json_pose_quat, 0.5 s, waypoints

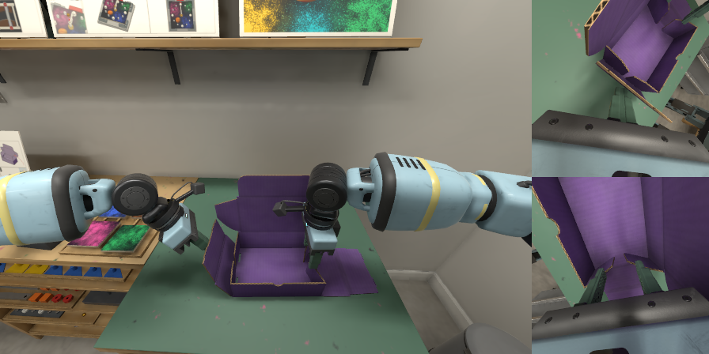R 489 -97 76, 1 1 -100, 100 5 1, 52. L 482 152 90, 4 -53 -85, -87 -44 23, 0. Base. Head 2 34. Camera 209 4 487, 83 3 -56, 4 -100 0
{"right": {"position": [0.489, -0.097, 0.076], "rotation": [0.002, 0.690, 0.724, 0.007], "gripper": 0.052}, "left": {"position": [0.482, 0.152, 0.090], "rotation": [0.227, 0.835, -0.477, 0.156], "gripper": 0.000}, "base": [0.000, 0.000, 0.000], "head": [0.039, 0.590]}

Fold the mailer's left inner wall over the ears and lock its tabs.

{"right": {"position": [0.488, -0.100, 0.064], "rotation": [-0.005, 0.693, 0.721, 0.001], "gripper": 0.053}, "left": {"position": [0.476, 0.098, 0.116], "rotation": [0.133, 0.982, -0.127, 0.030]}, "head": [0.038, 0.590]}
